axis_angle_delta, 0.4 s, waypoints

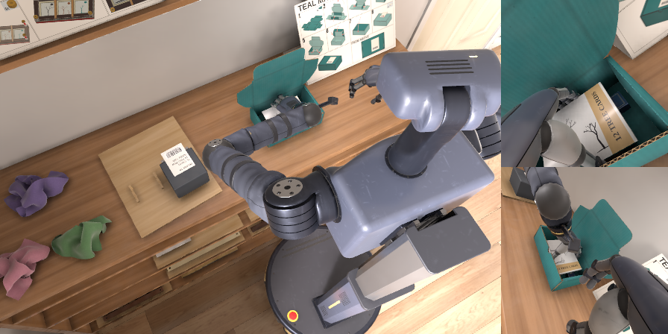R 398 -199 192, 11 14 -98, 64 75 18, 55, tips 15 11 124, 23 81 125, 6 81 126, -10 40 67, -21 39 59. L 506 -11 36, 9 -4 -100, -99 -10 -8, 96, tips 18 -1 126, 21 -117 117, 4 -117 120, -13 -117 116, -29 -112 96. Base. Camera -151 394 1171, 41 -15 -90, -37 -93 -1

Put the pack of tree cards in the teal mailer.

right position: 0.0 0.0 0.0; gripper: 5.5; thumb: 0.0 0.1 0.0; index: 0.0 0.0 0.0; middle: 0.0 0.0 0.0; ring: 0.0 0.0 0.0; little: 0.0 0.0 -0.1
left position: 0.0 0.0 -0.4; rotation: -0.16 0.94 -0.32 0.1; thumb: -0.1 1.1 -0.3; index: 0.0 0.0 0.1; middle: 0.0 0.0 0.0; ring: 0.0 0.0 0.1; little: 0.0 0.0 0.0
base: 0.0 0.0 0.0
